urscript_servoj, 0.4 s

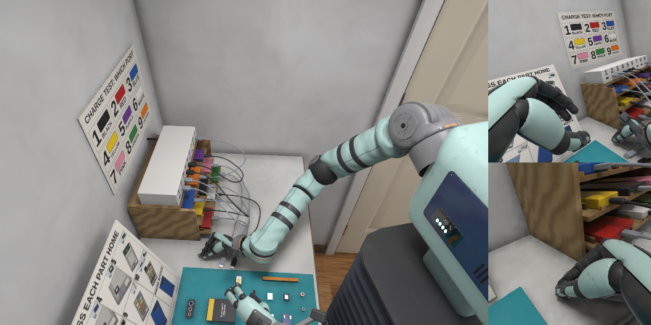R joints 22 32 -46 80 131 76 -40, 537 -279 17, 78 18 -60, 22 -98 0, 0, tips 11 34 106, 14 42 105, 5 37 58. L joints 50 38 -66 103 20 -19 83, 453 -66 208, 3 -72 -69, -78 42 -47, 26, tips 13 -20 104, 18 -58 105, 4 -58 105. Torso joints 325. Base. Camera 509 192 875, -14 -69 -71, -98 19 0
servoj([0.3867, 0.5509, -0.8074, 1.4005, 2.2777, 1.3244, -0.7003]) # right
rq_move(255) # right
set_thumb([0.011, 0.034, 0.106]) # right
set_index([0.014, 0.042, 0.105]) # right
set_middle([0.005, 0.037, 0.058]) # right
servoj([0.8716, 0.6640, -1.1571, 1.8050, 0.3573, -0.3336, 1.4563]) # left
rq_move(174) # left
set_thumb([0.013, -0.020, 0.104]) # left
set_index([0.018, -0.058, 0.105]) # left
set_middle([0.004, -0.058, 0.105]) # left
set_torso([0.325])
set_base([0.000, 0.000, 0.0000])

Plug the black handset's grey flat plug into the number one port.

servoj([0.3791, 0.5595, -0.8013, 1.4330, 2.2564, 1.3462, -0.7029]) # right
set_thumb([0.013, 0.038, 0.104]) # right
set_index([0.015, 0.040, 0.105]) # right
set_middle([0.005, 0.037, 0.060]) # right
rq_move(172) # left
set_index([0.018, -0.059, 0.105]) # left
set_base([0.000, 0.000, -0.0002])
